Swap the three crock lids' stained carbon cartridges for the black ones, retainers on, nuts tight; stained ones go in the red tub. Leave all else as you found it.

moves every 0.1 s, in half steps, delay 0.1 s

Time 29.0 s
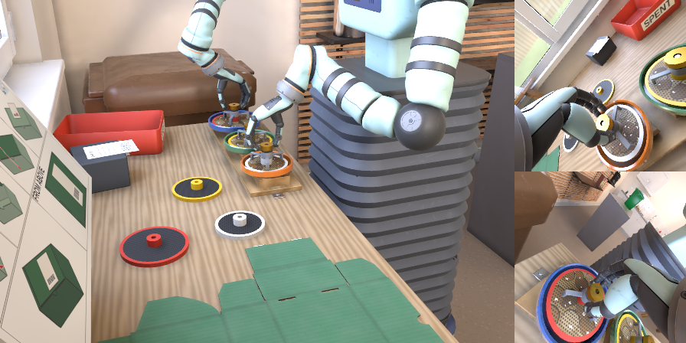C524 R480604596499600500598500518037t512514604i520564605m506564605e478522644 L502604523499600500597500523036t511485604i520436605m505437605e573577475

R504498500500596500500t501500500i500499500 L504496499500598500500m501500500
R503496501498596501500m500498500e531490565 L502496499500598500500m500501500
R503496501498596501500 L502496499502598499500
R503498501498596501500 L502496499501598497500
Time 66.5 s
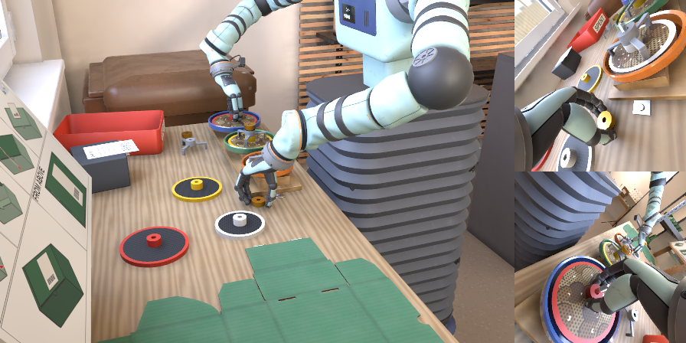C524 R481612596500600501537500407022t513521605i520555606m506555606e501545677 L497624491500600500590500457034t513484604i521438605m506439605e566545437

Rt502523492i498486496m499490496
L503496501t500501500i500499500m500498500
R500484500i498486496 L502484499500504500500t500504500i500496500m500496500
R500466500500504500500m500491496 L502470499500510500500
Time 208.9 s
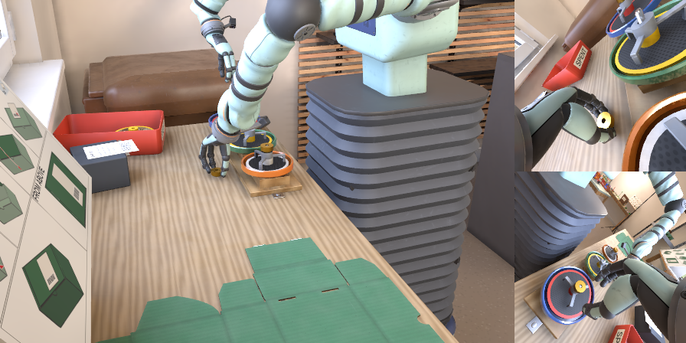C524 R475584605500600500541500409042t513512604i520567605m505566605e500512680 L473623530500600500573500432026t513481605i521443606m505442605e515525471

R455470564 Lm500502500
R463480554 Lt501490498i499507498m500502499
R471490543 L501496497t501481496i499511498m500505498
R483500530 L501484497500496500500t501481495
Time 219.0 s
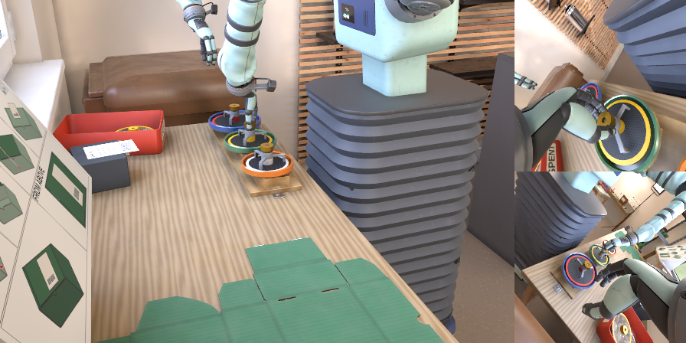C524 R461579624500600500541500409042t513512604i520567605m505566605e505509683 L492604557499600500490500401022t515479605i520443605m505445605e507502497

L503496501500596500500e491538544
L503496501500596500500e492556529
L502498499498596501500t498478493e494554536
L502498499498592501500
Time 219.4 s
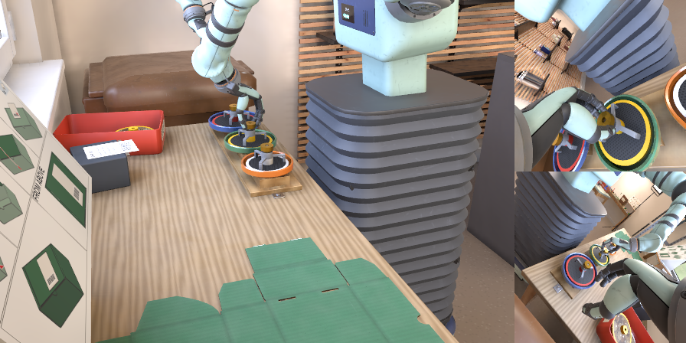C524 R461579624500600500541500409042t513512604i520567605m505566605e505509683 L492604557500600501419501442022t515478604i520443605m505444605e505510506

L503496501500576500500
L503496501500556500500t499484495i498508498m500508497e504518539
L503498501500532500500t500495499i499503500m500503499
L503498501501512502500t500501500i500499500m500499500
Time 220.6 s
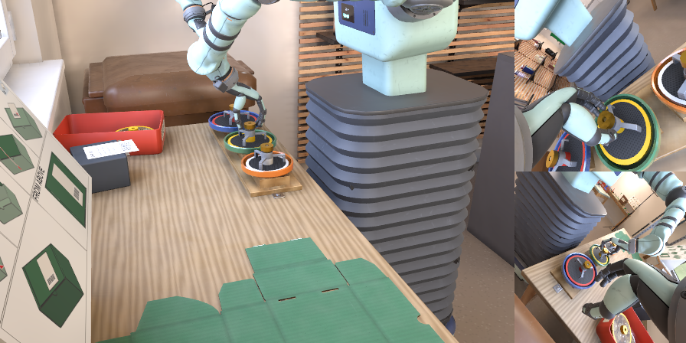C524 R461579624500600500541500409042t513512604i520567605m505566605e505509683 L492604557500600500415500447037t513485605i521435605m505437605e505514503

L503496501503396501500
L503496501503396501500
L504496500500396500500
L503496501500396500500
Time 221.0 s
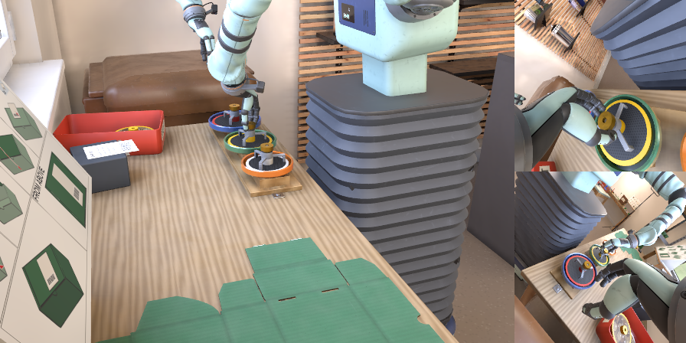C524 R462579624500600500541500409042t513512604i520567605m505566605e505509683 L492604557500600500479500402037t513485605i520436605m505436605e507508490

L502496499502396499500
L501496497501396502500
L501498497499396503500
L501500497498398501500
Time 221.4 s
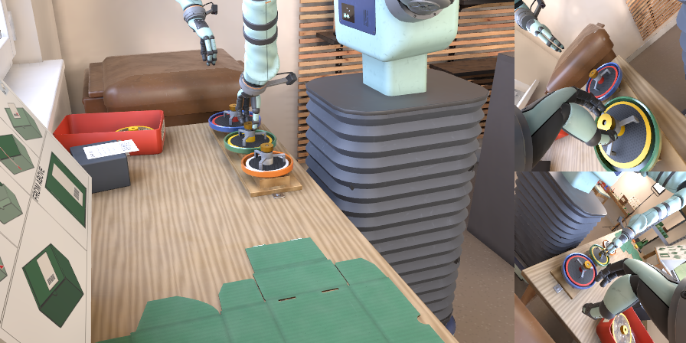C524 R462579624500600500541500409042t513512604i520567605m505566605e505509683 L492604558501600501548500412037t513485605i520436605m505436605e508499496

L504498499500398500500e491530538
L504498500499398503500t500497500i500503500m500503500e488560513
L502498499498410501500t500494500i500505500m500505500e490582495
L502498499500426500500m500505500e494582489
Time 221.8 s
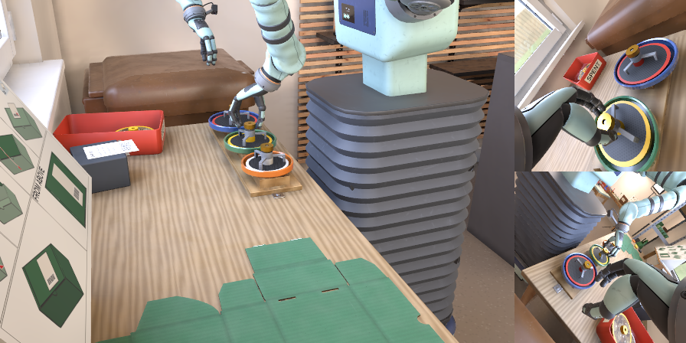C524 R462579624500600500541500409042t513512604i520567605m505566605e505509682 L492604557500600501596500473037t513485605i520436605m505436605e506506503

L504498500500450500500t499495500i500505500m500505500e498564494
L503498501498472501500t500501500i500505500m500505500e499542498
L502498499499488503500i500505500m500505500
Li500505500m500500499
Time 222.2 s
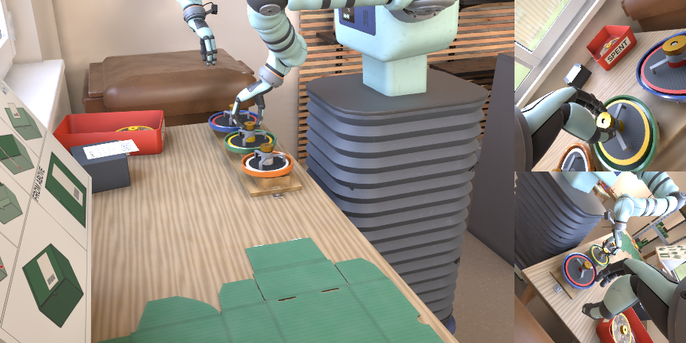C524 R461579624500600500541500409042t513512604i520567605m505566605e505509682 L492604557501600500598499521027t513481605i520442605m505442605e505520501

L504498499500500500500t500494499i500502500m500502499
Lt501485496i499505498m500506497
Lt502479494i499508497m500510497
Lt501484496i499507497m500508497
L502496499500504500500t501486497
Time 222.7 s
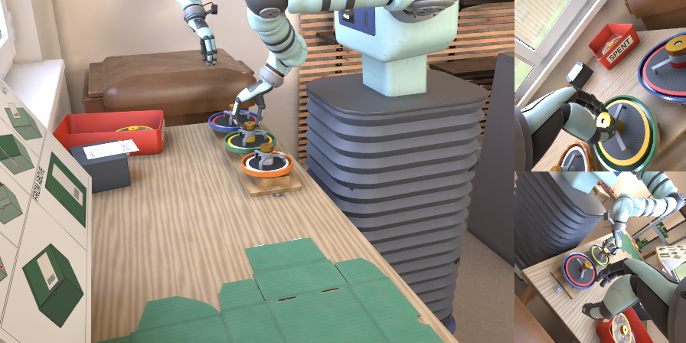C524 R462579624500600500541500409042t513512604i520567605m505566605e505509683 L492604557500600500597500524023t513479604i520444605m506443605e505520501

L502496499500522500500m499508497
L502496499500544500500
L502496499501570502500
L502498499503588501500e513484433
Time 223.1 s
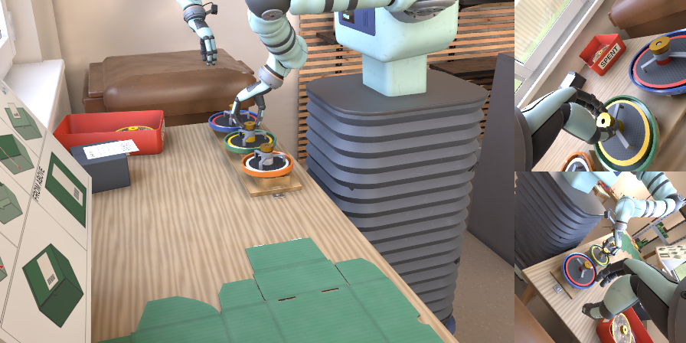C524 R461579624500600500541500409042t513512604i520567605m505566605e505509683 L492604557500600500600500500023t513480604i520445605m505444605e505520497

L502498499502596499500t500484496
L502496499500598500500t500481495i499508498m500508497e513462461
L501496497500598500500t500479494i499509498m500510497
L501496497502596499500t500478493m500510496e503444507
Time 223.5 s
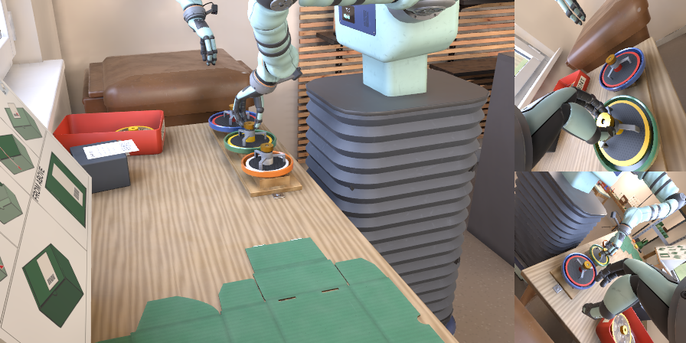C524 R462579624500600500541500409042t513512604i520567605m505566605e505509683 L492604557500600500580500440023t514480604i520445605m505444605e508515485

L500496500502596499500t500479493i499510497
L500496500500598500500
L499496498500598500500
L499496498500596500500
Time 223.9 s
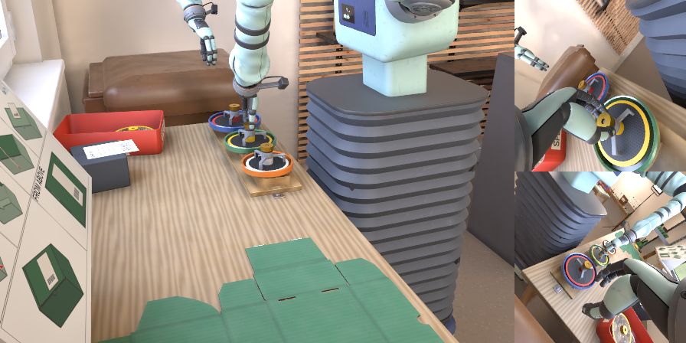C524 R462579624500600500541500409042t513512604i520567605m505566605e505509683 L493604557500600500518500402022t514479604i520445605m506444605e508503491

L499496498500596500500
L500496500500598500500e491524555
L500496500500598500500e490542542
L500498500500596500500e492554531
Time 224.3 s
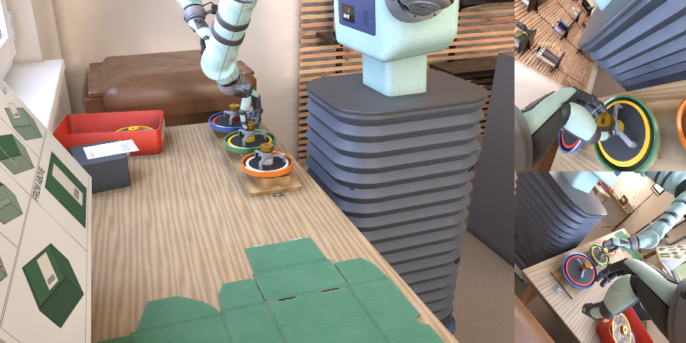C524 R461579624500600500541500409042t513512604i520567605m505566605e505509682 L493604557500600501438501421022t514479604i520445605m506444605e506504503

L500498500498596501500e495554538
L500496500499592503500
L501496502500576500500
L501496502500558500500t499485496i499507498m499509497e503520542
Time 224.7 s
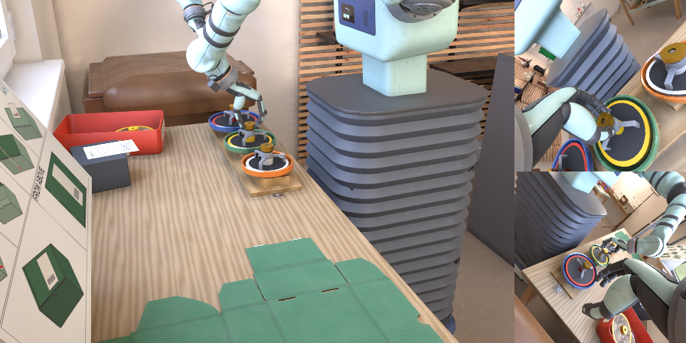C524 R462579624500600500541500409042t513512604i520567605m505566605e505509683 L492604557500600501402500480022t514479604i521445605m506444605e505513512

L501496502499534503500t500495499i499503499m500503499
L501498502499512503500t500501500i500499500m500499500
L503498501500498500500t500501500i500499500
L502496499500488500500t500502500i500499500m500498500
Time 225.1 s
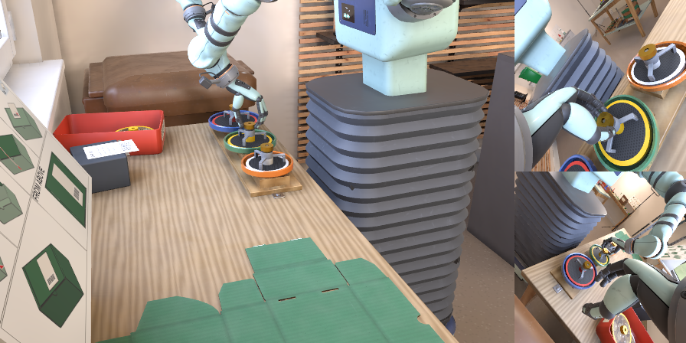C524 R462579624500600500541500409042t513512604i520567605m505566605e505509682 L492604557500600500400500502025t514480604i521443605m506442605e505515517

L502496499500470500500t500502500i500498500m500498500
L503498501500452500500t499505500i500495500m500495500
L502498499501428502500i500494500m500495500
L501496497501406502500
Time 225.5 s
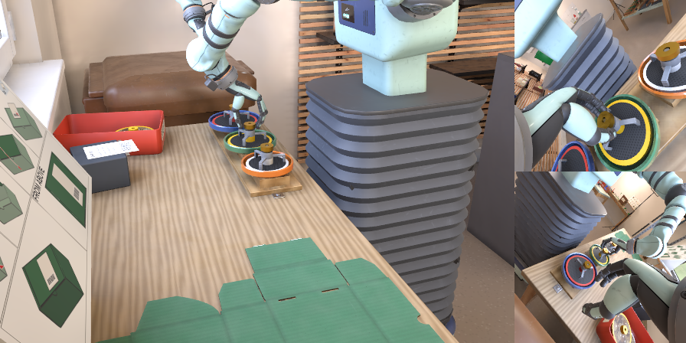C524 R461579624500600500541500409042t513512604i520567605m505566605e505509682 L492604557500600500404500473032t514483604i521439605m506438605e505515512

L504496499500398500500i499498500
L504498499502396499500
L502496499502396499500
L502496499502396499500
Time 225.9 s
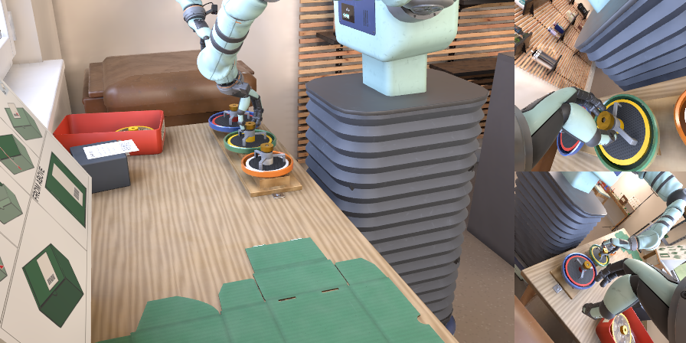C524 R462579624500600500541500409042t513512604i520567605m505566605e505509683 L492604557500600500442500418037t513485604i520436605m506436605e506512494

L504496500500396500500
L504496500500396500500
L503496501501396502500
L500496500501396502500
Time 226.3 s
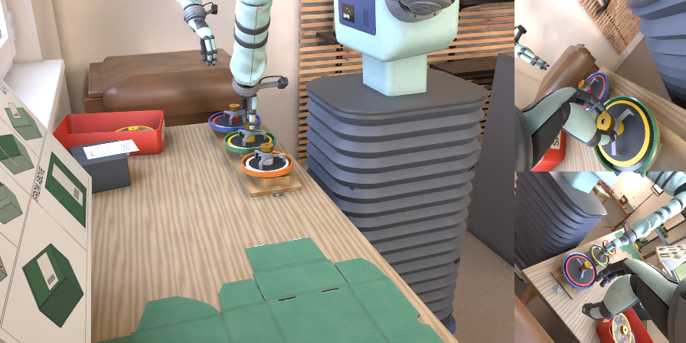C524 R462579624500600500541500409042t513512604i520567605m505566605e505509683 L492604558501600500529500404037t513485604i520436605m506436605e508503492

L501498497500396500500
L501500497498396501500
L501498497499398503500e490530536
L502498499499400503500t500497500i500502500m500503500e489560515
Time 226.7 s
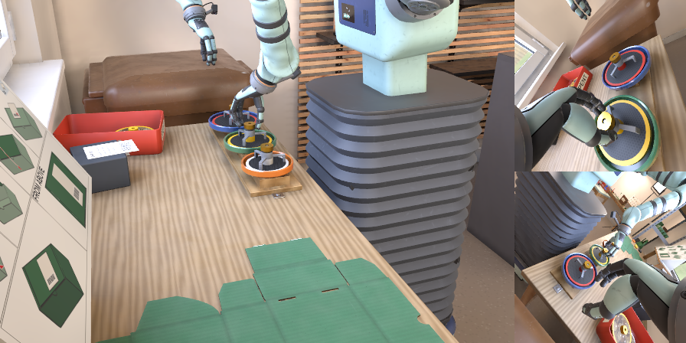C524 R462579624500600500541500409042t513512604i520567605m505566605e505509682 L492604557501600500589500455037t513485604i520436605m506436605e507500501

L503498501498410501500t500495500i500505500m500505500e490580495
L504498500500426500500m500505500e494582489
L504498500501450502500t500496500i500505500m500505500e498566494
L503498501499472503500t499496500i500505500m500505500e499544498
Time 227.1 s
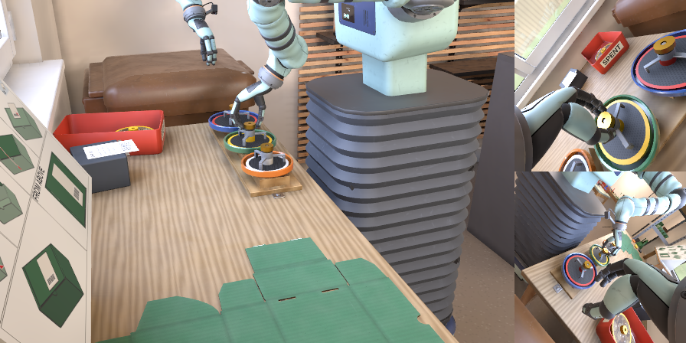C524 R461579624500600500541500409042t513512604i520567605m505566605e505509682 L492604557501600501599499516028t513481604i520440605m506440605e505515501

L502498499498488501500i500505500m500505500
Lt500498499i500501499m500502499
Lt501489498i499504499m500505498
Lt502481494i499508497m499508496
Lt503479493i499509497m499510496
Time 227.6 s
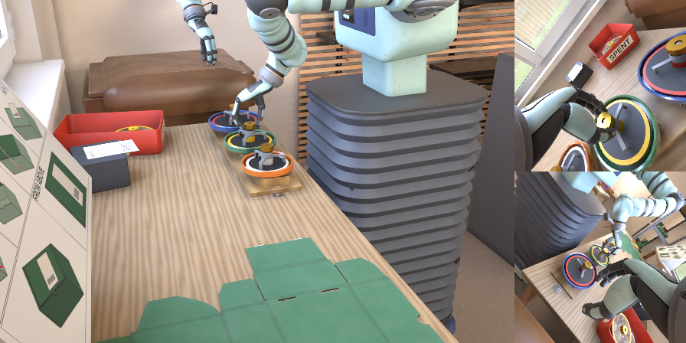C524 R462579624500600500541500409042t513512604i520567605m505566605e505509683 L492604557500600500597500524024t512479604i520443605m506443605e505520501

Lt503479493i499511497m499511496
L500496500500502500500
L500496500500522500500
L502496499501546502500
L502496499503570501500
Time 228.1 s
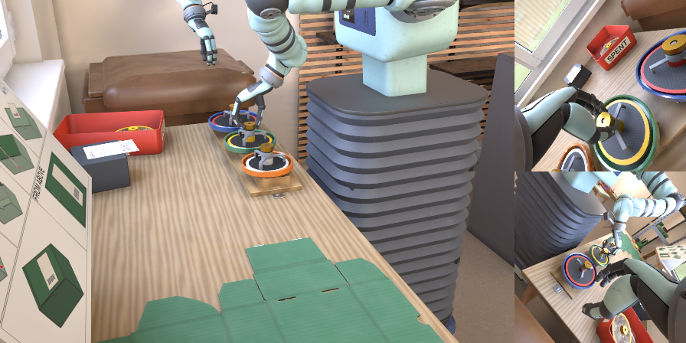C524 R462579624500600500541500409042t513512604i520567605m505566605e505509682 L492604557500600500598500517022t513479604i520444605m504444605e505520499

L502498499502588499500e513484433
L502498499500594500500
L502496499500598500500e513458461
L502496499500598500500
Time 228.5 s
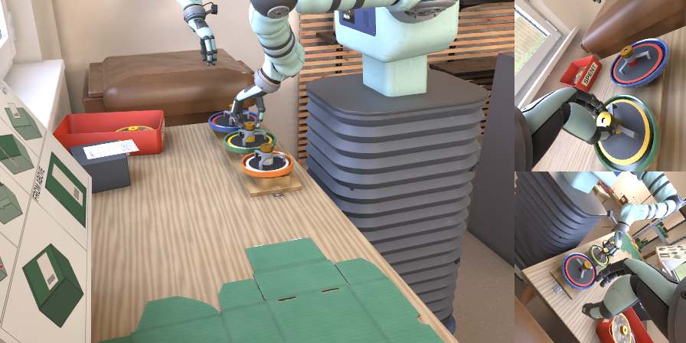C524 R462579624500600500541500409042t513512604i520567605m505566605e505509683 L492605557500600500594500465022t514479604i520444605m504444605e508517486

L502498499502598499500
L502496499502598499500t500479493
L503496501500596500500
L503496501500596500500
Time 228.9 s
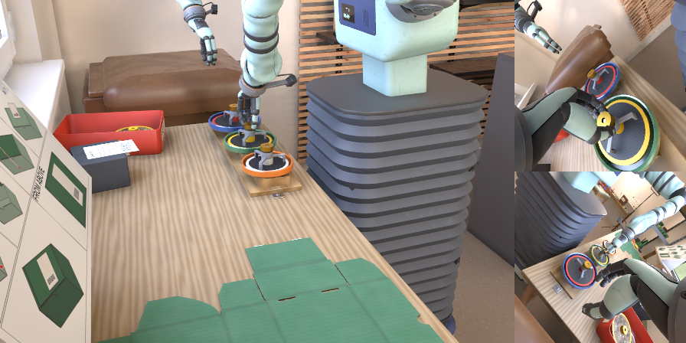C524 R462579624500600500541500409042t513512604i520567605m505566605e505509683 L492604557500600500536500407022t514479604i520444605m504445605e509506487

L502496499500598500500e489494562
L502496499500598500500
L502498499499596498500
L503496501500596500500e490540547
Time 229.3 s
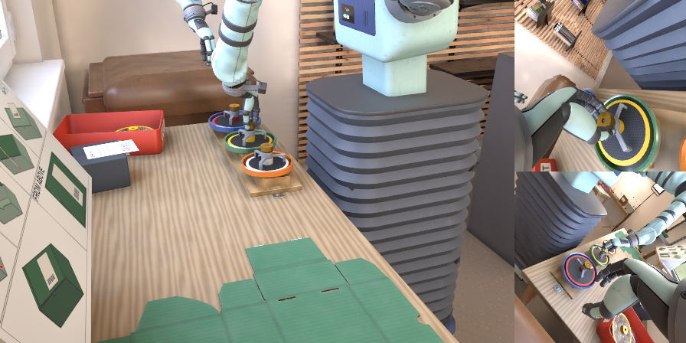C524 R461579624500600500541500409042t513512604i520567605m505566605e505509683 L492604557499600501463500407022t514479604i520444605m504445605e506503500

L503496501500598500500e492554531
L502498499498596501500e494554541
L502498499498592501500
L502496499500576500500t499480493
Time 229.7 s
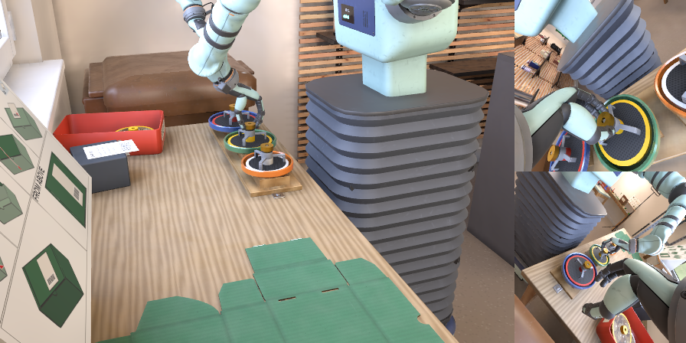C524 R461579624500600500541500409042t513512604i520567605m505566605e505509683 L492605557500600501409500458022t514478604i520444605m504444605e505512508

L502496499500556500500t499484496i498508498m501507498e503518537
L502498499501532502500t500495499i499503499m500502499
L502498499501512502500t500501500i500499500m500499500
L502496499500500500500t500501500
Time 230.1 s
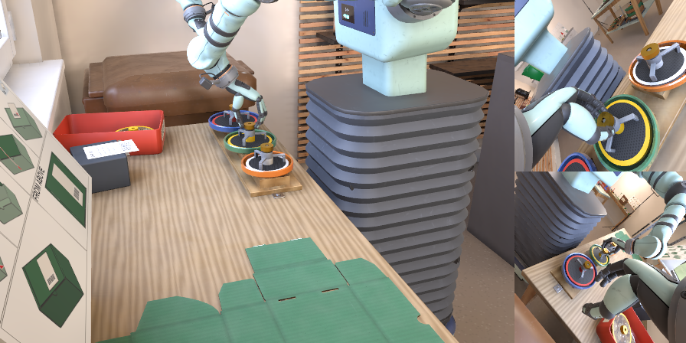C524 R462579624500600500541500409042t513512604i520567605m505566605e505509682 L492605557500600500400500500023t513478604i520443605m505443605e505516517

L502496499498488501500t500502500i500499500m500499500
L502498499500470500500t500502500i500498500m500498500
L502498499500452500500t500506500i500495500m500495500
L504498499500426500500i500493500m500494500
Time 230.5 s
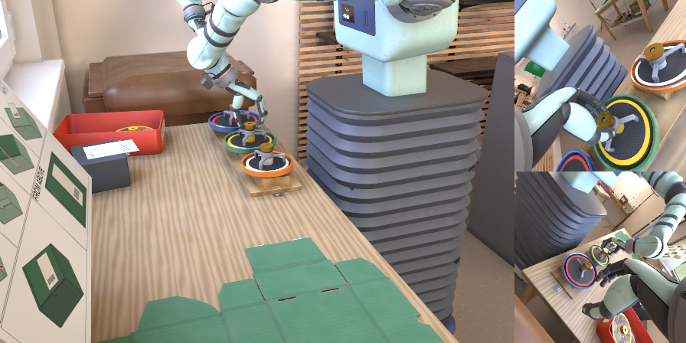C524 R461579624500600500541500409042t513512604i520567605m505566605e505509682 L492604557500600500400500491027t513481604i521441605m504441605e505516515

L504498499501406502500m501496500
L504496499501398502500i500498500
L504496499502396499500
L504496499502396499500
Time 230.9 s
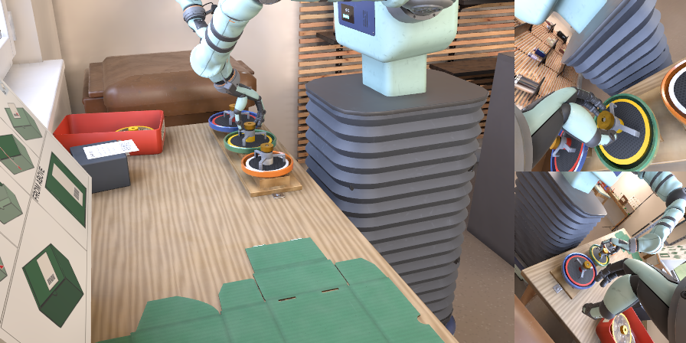C524 R461579624500600500541500409042t513512604i520567605m505566605e505509683 L492605557499600499427499431038t513486604i521435605m505436605e505513498

L504496499502396499500t499500500
L503496501502396499500
L503496501500396500500
L502496499500396500500
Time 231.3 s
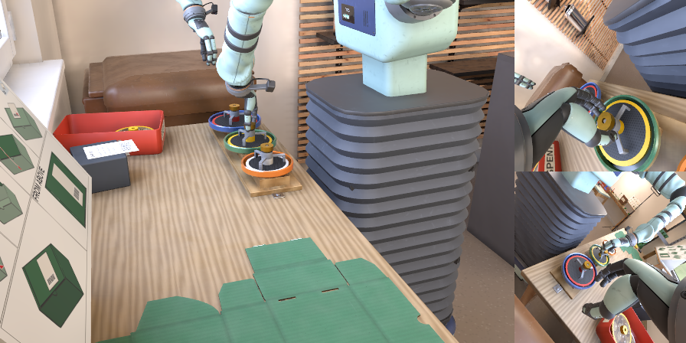C524 R462579624500600500541500409042t513512604i520567605m505566605e505509683 L492604557501600500499500400038t513486604i521435605m505436605e508506490

L500498500501398502500
L501498497499398503500
L503498497498396501500
L502498499501396502500e490534529
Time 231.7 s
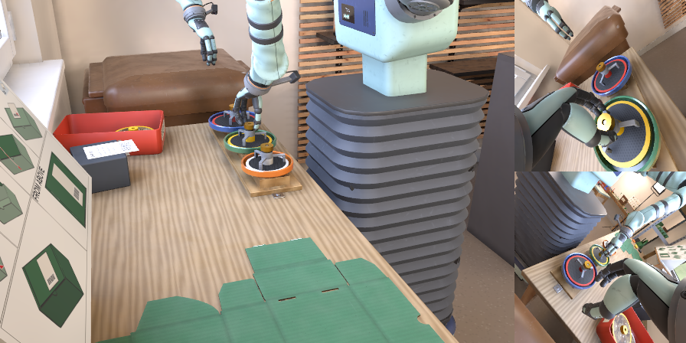C524 R462579624500600500541500409042t513512604i520567605m505566605e505509683 L492604557501600500571500430038t512486604i521435605m505436605e507500499

L502498499499400503500t500497500i499503500m500503500e489558515
L504498499498410501500t500495500i499505500m500505500e490574502
L504498500500426500500i500505500m500505500e493580494
L503498501500450500500t500496500i500505500m500505500e498564494
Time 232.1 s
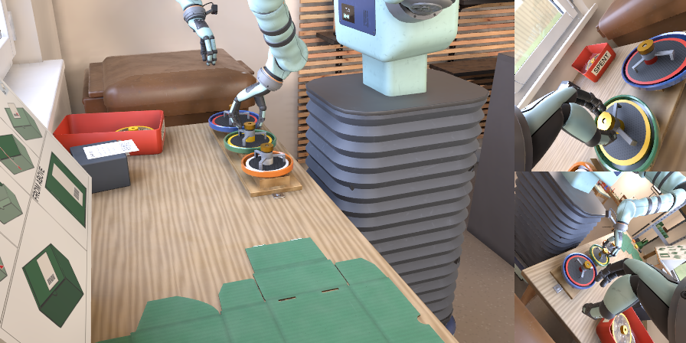C524 R462579624500600500541500409042t513512604i520567605m505566605e505509682 L492604557500600500600500499033t512484604i520438605m505438605e505511502

L503498501498472501500t500496500i500505500m500506500e500544496
L502498499499488503500i500505500m500505500
Lt501501500i500501500m500501499
L502498499500500500500t501492498i500503499m500504498
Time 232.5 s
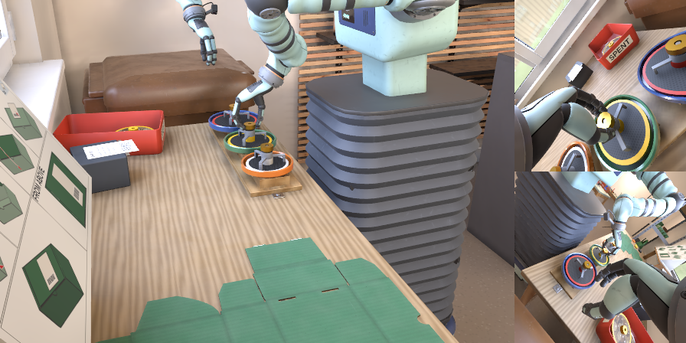C524 R461579624500600500541500409042t513512604i520567605m505566605e505509682 L492604557500600500597500525025t512481604i520443606m505443606e505520501

Lt502484496i499506498m500508497
Lt503478493i499510497m499511496
Lt503479494
L502496499500504500500t503479494i499510497m499511496
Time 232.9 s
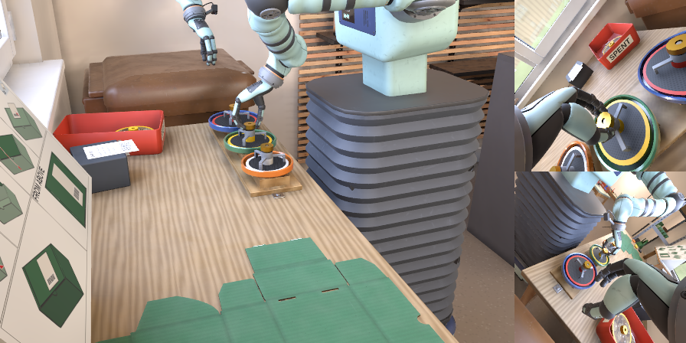C524 R462579624500600500541500409042t513512604i520567605m505566605e505509682 L492605557500600500597500525023t512480604i520444605m506444605e505520501

L502496499500522500500
L502498499500544500500
L502498499503570501500t502482495i498508498m500509497
L502498499503588501500t501484496i498506499m501507498e512484436
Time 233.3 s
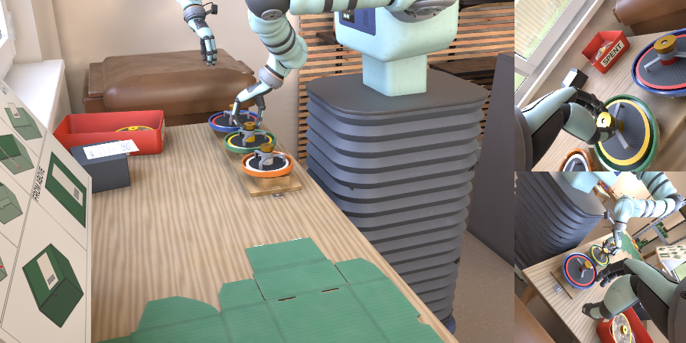C524 R461579624500600500541500409042t513512604i520567605m505566605e505509682 L492605557500600500599500513022t513479604i521445605m504445605e506521497

L502498499500596500500
L502498499500598500500t500482495i499508498m501508497e513458461
L502498499500598500500t500480494i499510497m500509496
L502498499500596500500t500479493m500510496
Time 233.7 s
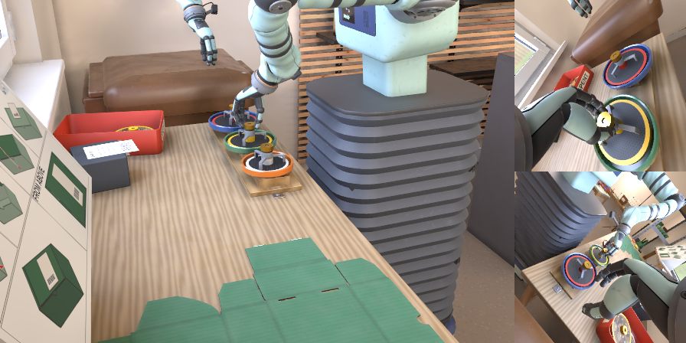C524 R462579624500600500541500409042t513512604i520567605m505566605e505509682 L492605557500600500586500448023t514479604i520444605m505445605e508514485

L502498499502596499500
L502496499502598499500
L502496499500598500500
L502498499500596500500e488492566
